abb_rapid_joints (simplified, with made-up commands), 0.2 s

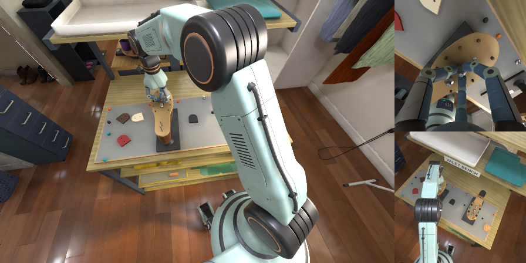R joints -14 30 76 -3 66 106, 549 133 184, 1 -1 -100, -2 -100 0, 15, tips 0 -14 145, 15 4 145, -12 12 145. Torso joints 266. Base. Camera 36 181 661, 49 -22 -84, -41 -91 0
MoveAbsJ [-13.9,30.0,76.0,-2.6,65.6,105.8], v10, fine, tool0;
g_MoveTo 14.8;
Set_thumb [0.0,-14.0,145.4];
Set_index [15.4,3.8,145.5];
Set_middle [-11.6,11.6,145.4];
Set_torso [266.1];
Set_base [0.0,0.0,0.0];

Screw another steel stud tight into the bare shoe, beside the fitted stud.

MoveAbsJ [-13.9,29.9,76.1,-2.6,65.5,103.0], v10, fine, tool0;
g_MoveTo 0.0;
Set_thumb [0.0,-2.8,139.8];
Set_index [-5.5,6.7,136.5];
Set_middle [-2.4,-7.2,136.4];
Set_base [0.0,0.2,0.0];
